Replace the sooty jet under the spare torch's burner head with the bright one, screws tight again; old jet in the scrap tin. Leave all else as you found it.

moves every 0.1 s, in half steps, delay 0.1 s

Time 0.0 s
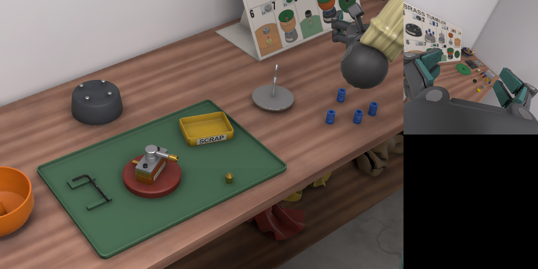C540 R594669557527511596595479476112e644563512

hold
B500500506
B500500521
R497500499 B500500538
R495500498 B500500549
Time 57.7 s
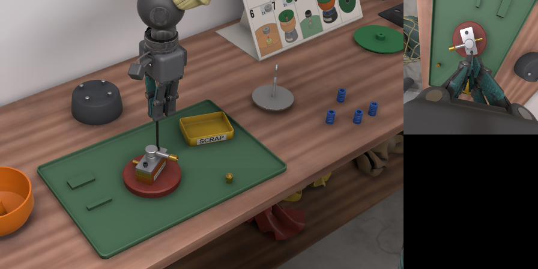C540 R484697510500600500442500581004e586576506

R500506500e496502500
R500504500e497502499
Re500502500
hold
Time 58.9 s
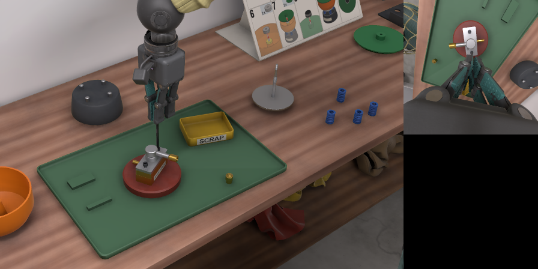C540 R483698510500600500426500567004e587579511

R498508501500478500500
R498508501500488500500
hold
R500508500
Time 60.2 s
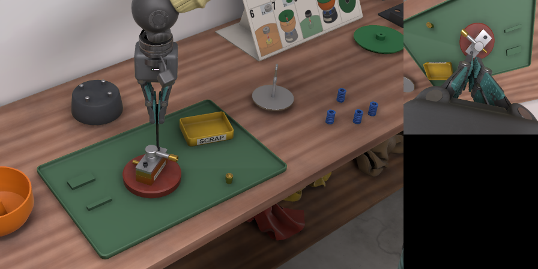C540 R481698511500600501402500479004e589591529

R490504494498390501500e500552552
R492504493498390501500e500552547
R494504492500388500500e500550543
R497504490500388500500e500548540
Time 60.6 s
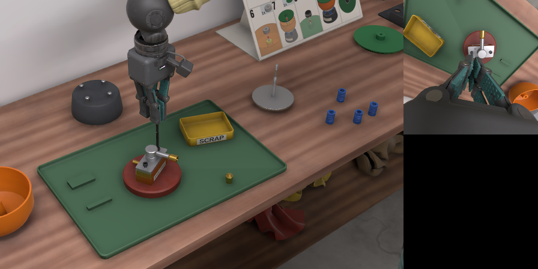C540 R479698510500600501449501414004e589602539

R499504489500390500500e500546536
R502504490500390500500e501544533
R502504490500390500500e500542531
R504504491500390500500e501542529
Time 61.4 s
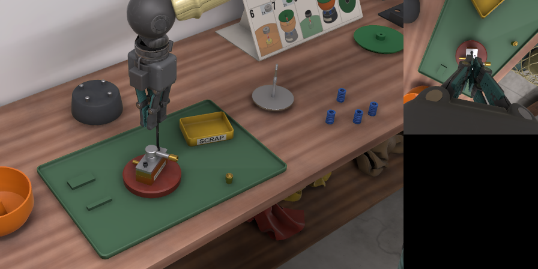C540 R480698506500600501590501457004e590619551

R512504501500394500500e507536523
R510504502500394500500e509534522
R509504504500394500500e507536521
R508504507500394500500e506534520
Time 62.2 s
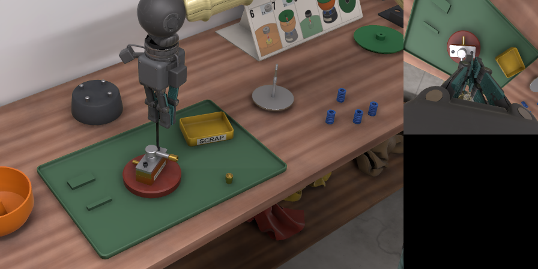C540 R484698507499600500548500588004e593632559

R501492502502484499500
R499488498502514499500
R498492496500540500500
R496498493500568500500e495484489
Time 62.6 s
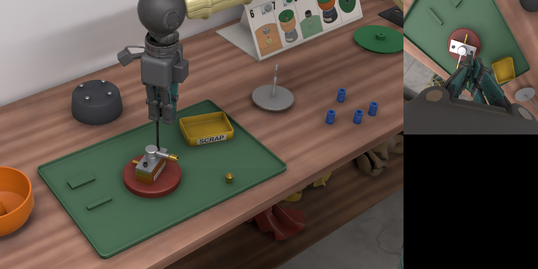C540 R484696507500600501545500589004e593630559

R494500492500592500500e493478486
R492500493500602500500e494472483
R490496494500604500500e494468480
R491500496500606500500e493466479
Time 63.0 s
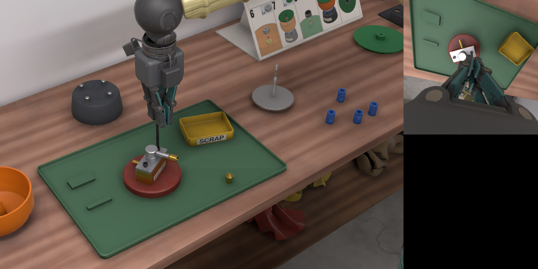C540 R483696506500600501592500540004e591624555

R488500499501606502500e493466479
R489498501500606500500e493466479
R490498503500608500500e495466478
R491498505500610500500e496464475
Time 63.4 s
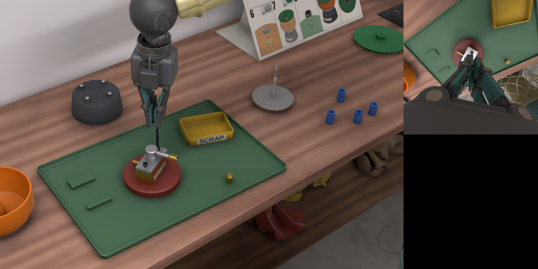C540 R480696506500600500592500462004e590617550

R492500506500610500500e498462474
R493498508500610500500e498462474
R496498509501612502500e500460473
R498500510501612502500e501460472
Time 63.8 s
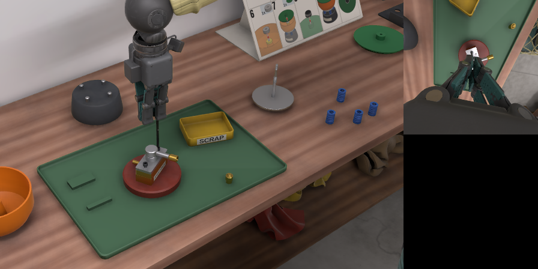C540 R479696507500600500533500406004e589608544

R501498511500610500500e502458470
R503498510500610500500e501458466
R504500507500610500500e501456463
R506500508500610500500e502454461
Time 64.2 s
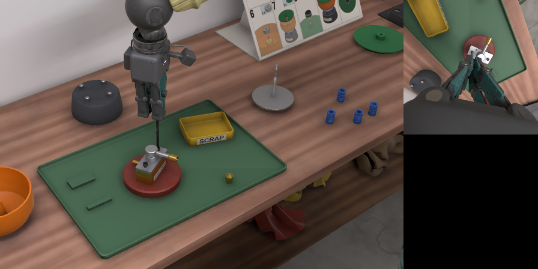C540 R479696510500600500452500412004e589599537

R508498507500612500500e502452456
R509498504500614500500e501450450
R512498501500616500500e499448442
R512498501500616500500e499448437
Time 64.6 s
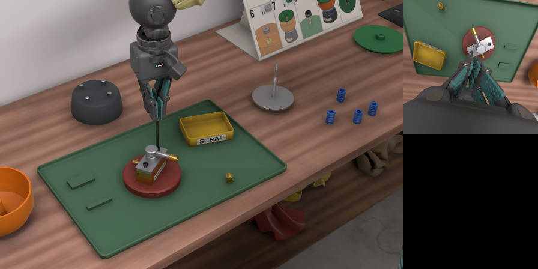C540 R481696511500600500402500479004e589588526

R513498498500616500500e494450431
R512498496500616500500e490452424
R508500494500600500500e491462430
R506500495500576500500e491474444
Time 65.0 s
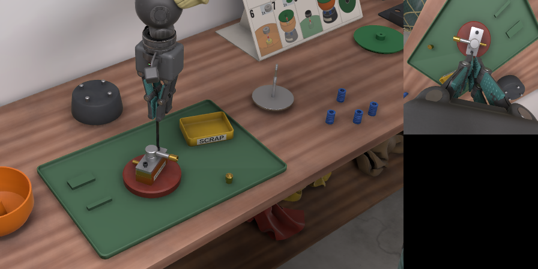C540 R483696510500600500421500561004e588578511

R504500498500548500500e492484463
R502504499
R499508498
R499510498502500499500
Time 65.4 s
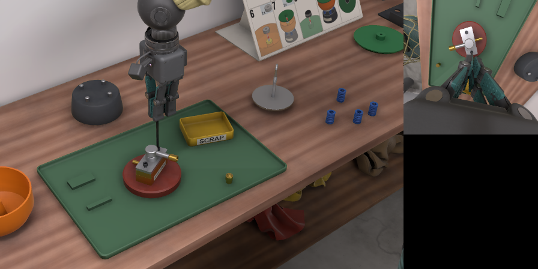C540 R484697510499600500442500581004e586576506

R500508500
R500504500
hold
hold
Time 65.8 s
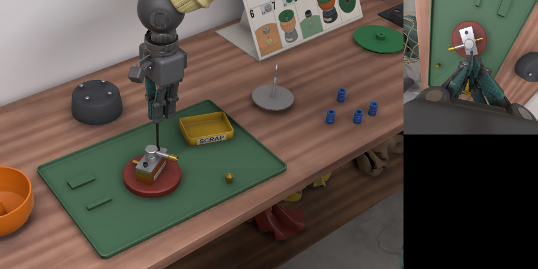C540 R484698510500600501442499582004e586576506

R498504501500474500500e504512525
R496504505500446500500
R492504506500418500500e509534565
R490504507498394501500e510546580
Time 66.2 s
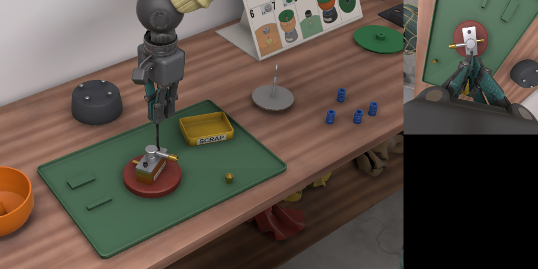C540 R483698510500600501422500563004e587580514

R488504504498384501500e510550580
R489504501498382501500e508554577
R488504499498382501500e504556570
R489504497498382501500e502558564
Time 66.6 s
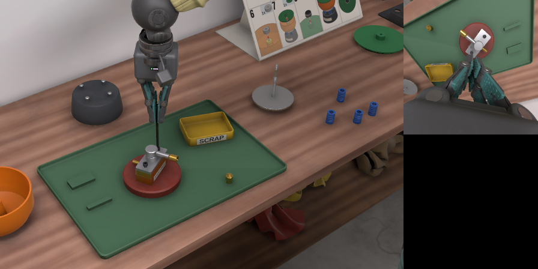C540 R481698511500600501402500483004e589591529

R490504494497384499500e500556556
R492504493497386499500e499554550
R494504492500388500500e498552544
R497504490500388500500e500550540
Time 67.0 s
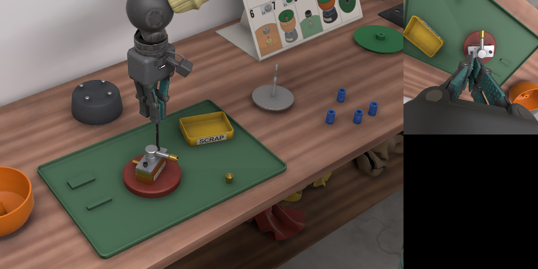C540 R479698510500600500449501414004e589602539

R499504489500386500500e499548537
R500504491500388500500e499544534
R502504490500388500500e500544531
R504504491500388500500e504542529
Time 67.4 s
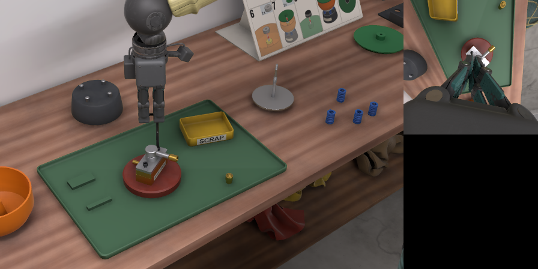C540 R479698507500600501530501404004e588611546

R508504494498388501500e506540529
R509504495498386501500e506540529
R509504495500388500500e505540527
R510504497500390500500e505542527
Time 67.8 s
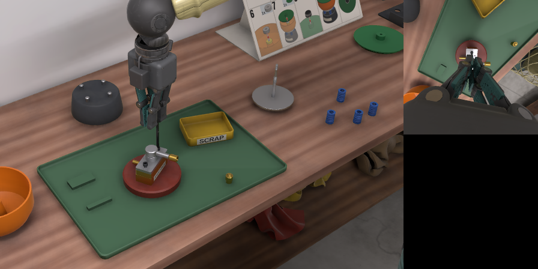C540 R480697506500600501591500459004e590619551

R511504499500392500500e506538524
R511504503500392500500e507536523
R510504506499392498500e507536521
R508504507499396498500e508534520
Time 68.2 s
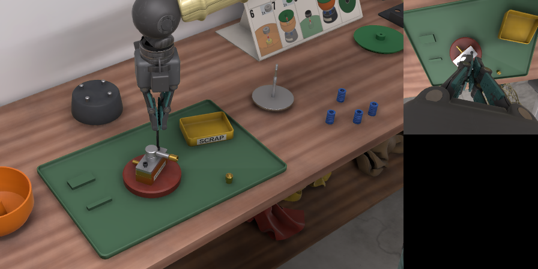C540 R483697506500600501593500537004e591626556

R508504507500398500500e507532519
R506504508500412500500e506530517
R504504507500430500500e504524512
R502498504500458500500
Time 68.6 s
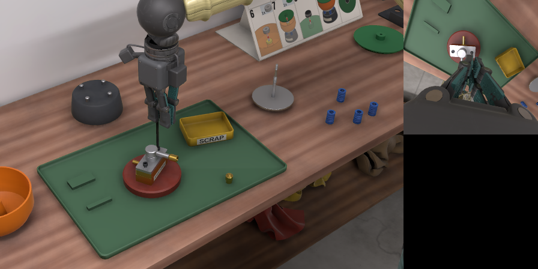C540 R484697507500600501548500588004e593632559

R501490502
R499488498500516500500
R497492495500544500500e496486493
R495498494500570500500e495482489
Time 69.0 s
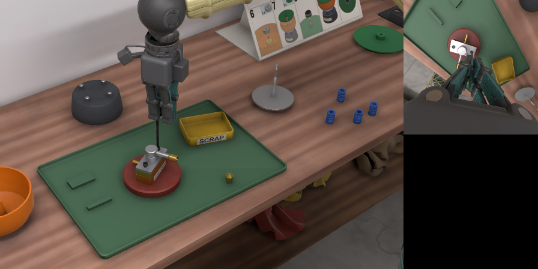C540 R484696507500600500546500589004e593630559

R492500493500592500500e494474485
R492500493500604500500e493470481
R493498495500606500500e493468481
R492498497500606500500e494466480
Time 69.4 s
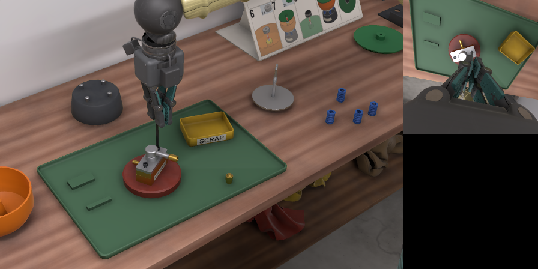C540 R483696506500600501593500538004e591624555

R488498499500606500500
R489500501500606500500e493468479
R490498503501608502500e496470479
R491500505500610500500e494466476
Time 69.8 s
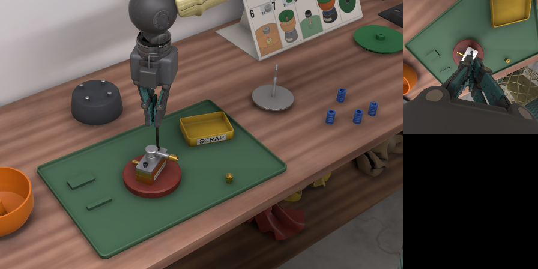C540 R480696506500600500592500460004e590617550

R492498506500610500500e496462475
R493498508500610500500e498462474
R496500509500610500500e499460471
R498500510500610500500e501460470
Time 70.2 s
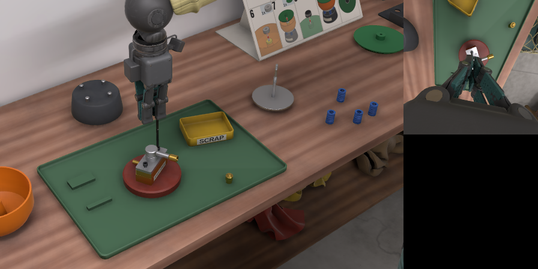C540 R479696507500600500532500405004e589608544

R501498511500612500500e502458470
R503498510500612500500e503456467
R505498509500610500500e504454464
R506498508500610500500e502454461
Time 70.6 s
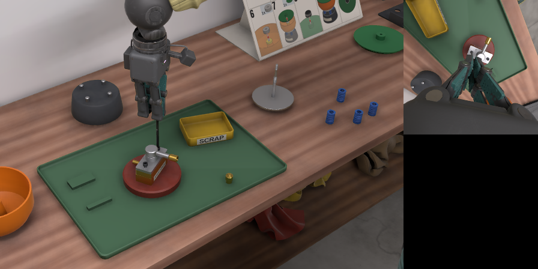C540 R479696510500600500450500413004e590599537

R509498504500612500500e501452454
R511498503500614500500e501450450
R510500502502616499500e498450445
R512498501502616499500e497450437
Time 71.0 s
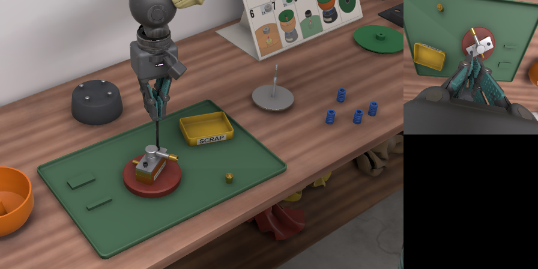C540 R481696511500600500402500481004e589588526

R512500496500616500500e496450430
R511498495500616500500e493452425
R509498495500598500500e491460430
R504498495500574500500e491472444
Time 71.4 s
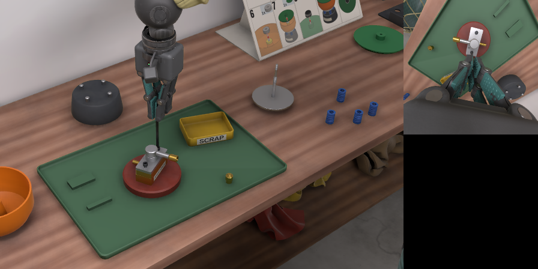C540 R483696510500600500422500563004e588578511

R503502496500544500500
R502506499
R500508500500504500500
R500510500
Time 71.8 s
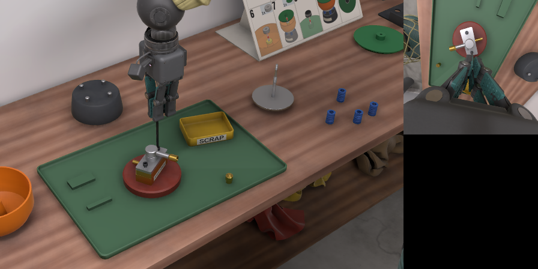C540 R484697510500600500442500581004e586576506

hold
hold
R498504501500476500500e503512523
R496504505500448500500
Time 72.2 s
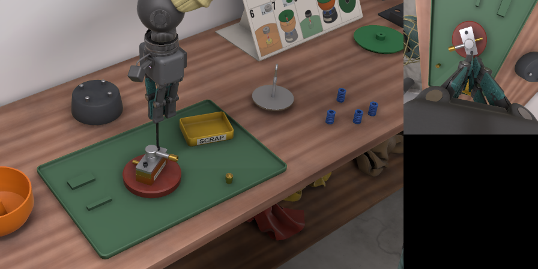C540 R484697510500600500441500580004e586577508

R494504505500420500500e510532563
R491504505500398500500e511544578
R488504504498388501500e509550579
R488504504498386501500e507554575
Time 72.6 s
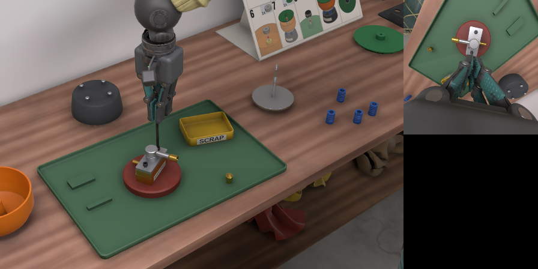C540 R482697511500600501404500529004e588585522

R488504499498386501500e506554569
R489504497498386501500e502554562
R489504497498386501500e500554556
R490504494497386499500e499554550
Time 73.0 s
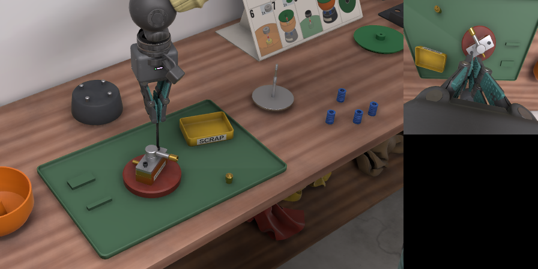C540 R480697511500600501415501447004e589596534

R494504492500386500500e499552546
R495504489500386500500e499550541
R497504490498386501500e499548537
R500504491498388501500e502546535
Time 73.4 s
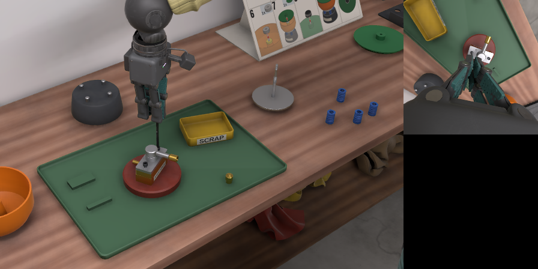C540 R479697509501600501484501401004e589606542

R503504489498388501500e501544533
R506504490500386500500e502542530
R507504492500388500500e504542529
R508504494500390500500e503542528
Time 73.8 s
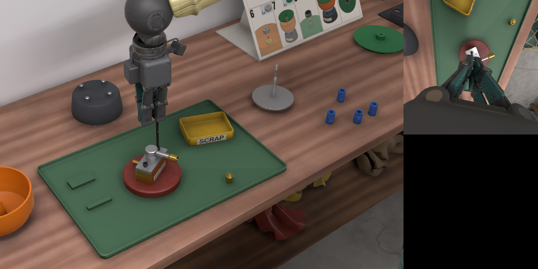C540 R479697506500600501563501422004e589615549

R509504495500392500500e505540527
R510504497500394500500e507538526
R509504500498408501500e507532521
R507504501498430501500e506522515
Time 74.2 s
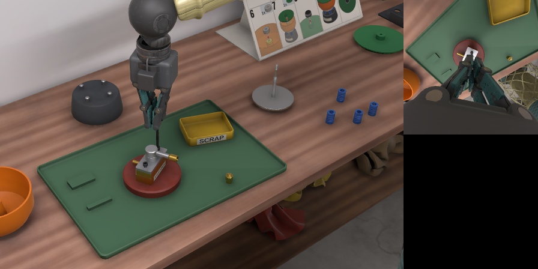C540 R481697505500600501599500490004e590622553

R503498501500458500500
R500490500500486500500
R498488501500516500500e502496499
R496492500500542500500e499488494
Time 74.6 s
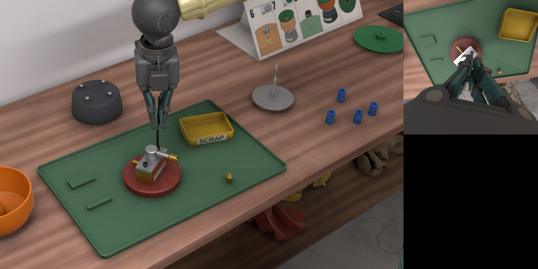C540 R482696505500600500599500513004e591622554

R494500501500570500500e495480487
R489500501500592500500
R490498503500604500500e495466478
R493498504500606500500e495466478
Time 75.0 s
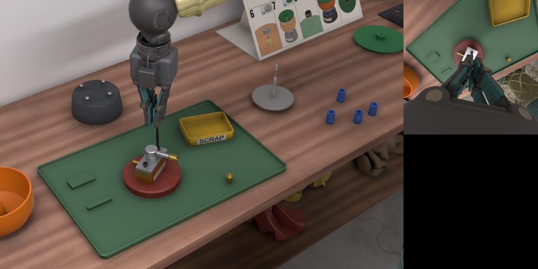C540 R480696506500600500590500457004e590616550

R493500508500608500500e499464476
R494500510500610500500e498462474
R496498509500612500500e500460473
R497498508500612500500e501458470
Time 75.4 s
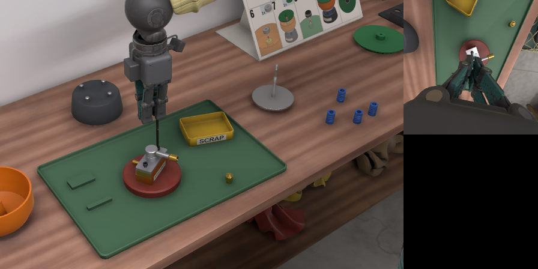C540 R479696508500600500529500404004e589608545

R501498511500612500500e501458468
R503498510502612499500e502456465
R505498509500610500500e501456463
R508500507500610500500e504454460
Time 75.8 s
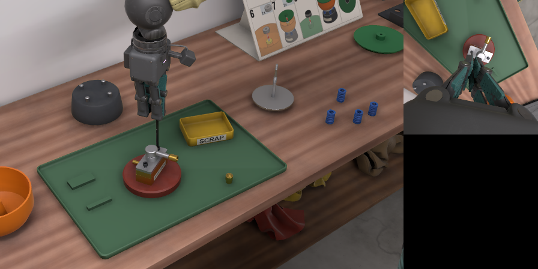C540 R479696510500600500447500415004e590599537

R509500504500612500500e502452456
R511498503500612500500e501450450
R510498502500612500500e498450445
R512498501500612500500e498452440
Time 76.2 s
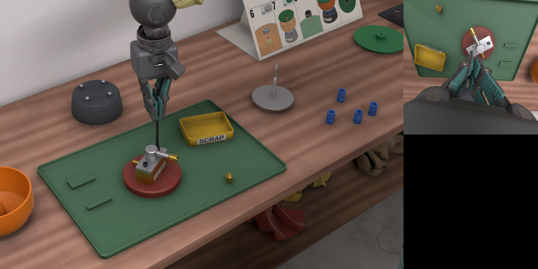C540 R481696511500600500401500483004e590588526

R510498497502612499500e495452433
R511498495502612499500e492454428
R508500494500596500500e490462433
R506498495500574500500e492472446
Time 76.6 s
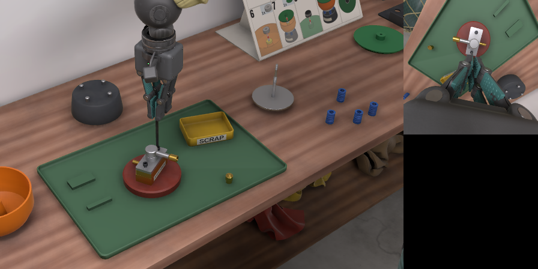C540 R483696510500600500421500562004e588579512

R504500498500546500500e494484467
R502504499
R500508500
R500510500500500500500
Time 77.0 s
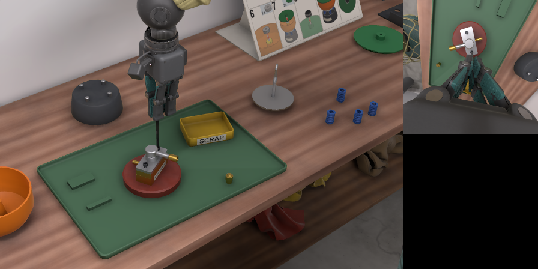C540 R484696510500600500442500581004e587577508

R500508500
hold
hold
R498504501500476500500
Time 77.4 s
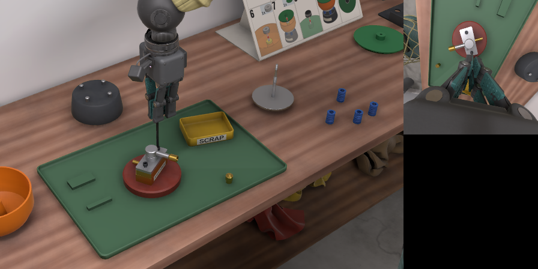C540 R484697510500600500442500581004e586577508

R495504503500448500500e504520538
R494504505500420500500e509534561
R491504505500398500500e510544576
R488504504498388501500e509550579
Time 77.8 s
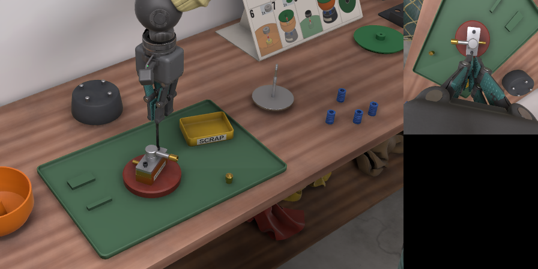C540 R483697511500600501408500539004e588583518

R487504502498386501500e506552573
R488504499498388501500e505554567
R489504497498386501500e502554562
R489504497498386501500e500556556
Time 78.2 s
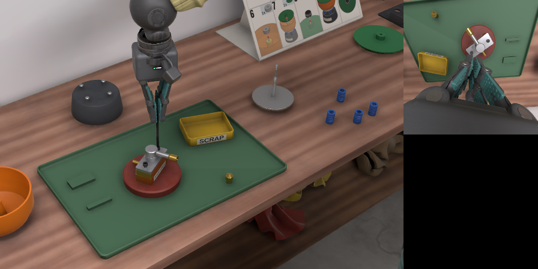C540 R480697511500600501410500456004e589593532

R490504494498386501500e499554550
R493504490500386500500e498552544
R495504489500386500500e498550539
R497504490500386500500e499548537
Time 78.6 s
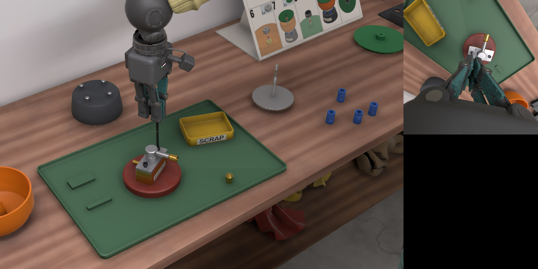C540 R479697509500600501473501404004e589604541

R500504491498386501500e499546534
R503504489498386501500e500544531
R504504491500386500500e501542529
R507504492500388500500e503540528
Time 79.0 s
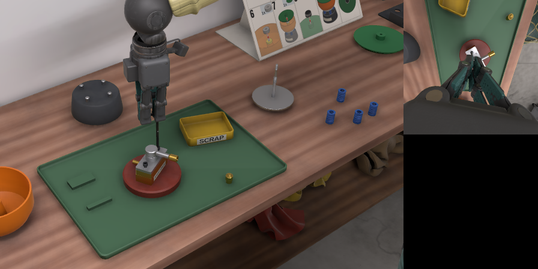C540 R479697507500600501555500416004e589613547

R508504494500390500500e503540528
R509504495500392500500e504538525
R510504497500394500500e506538524
R509504500500408500500e507532521
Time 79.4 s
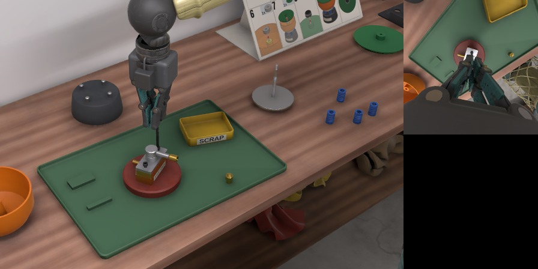C540 R481697505500600501598500481004e590621552

R507504501500430500500e506522515
R503498501500460500500
R501490502
R498488501500514500500
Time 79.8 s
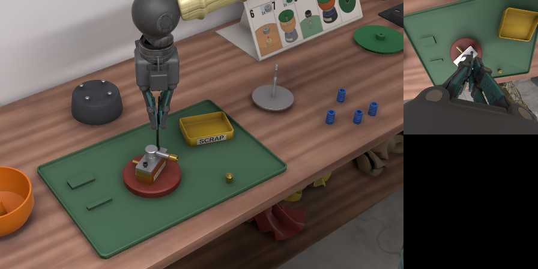C540 R482697506500600500599500514004e591623554

R496492500500542500500e498486492
R493498499500570500500e495482487
R489500501500592500500
R490500503500604500500e495466478
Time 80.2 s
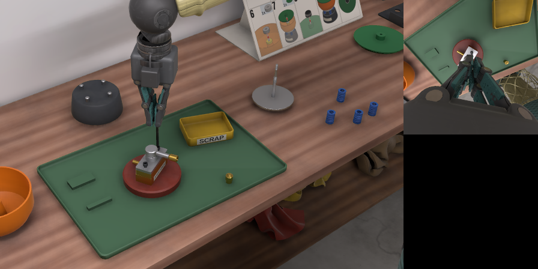C540 R480696506500600500594500466004e590618551

R493498504500606500500e496468479
R493498508501608502500e498466479
R494500510500610500500e498462474
R496498509500612500500e499460471
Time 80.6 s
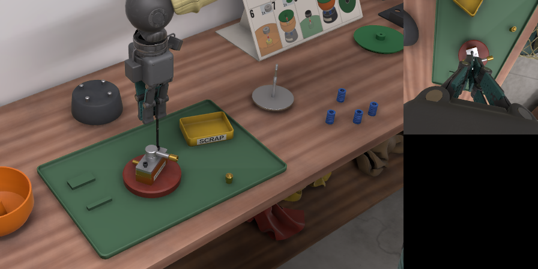C540 R479696508500600500539500408004e589611546

R497498508500612500500e501460470
R501498511500612500500
R504500512500612500500e503456467
R506498508500612500500e503458467
